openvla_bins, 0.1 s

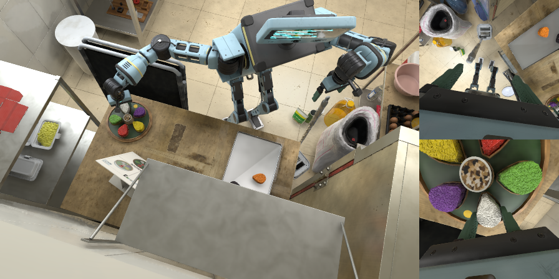R -464 -180 1562, -2 33 94, -95 29 -12, 49. L 493 -191 1193, -1 35 94, -93 34 -14, 110. Base. Camera 2247, 1 -35 -94

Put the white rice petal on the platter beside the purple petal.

128 128 129 128 128 128 102 128 128 128 128 128 128 255 128 128 128
